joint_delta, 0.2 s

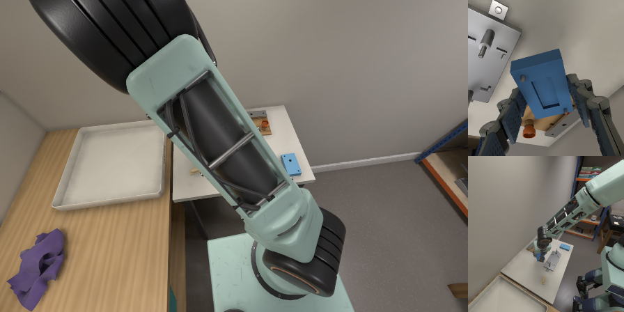R joints -52 37 -34 115 -9 27 81, 504 92 123, 27 -31 -91, 75 67 -1, 55. Torso joints 409. Base. Camera -10 122 714, 55 -10 -83, -19 -98 0

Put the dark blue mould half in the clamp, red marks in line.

R463511444510554576623490 B500500500
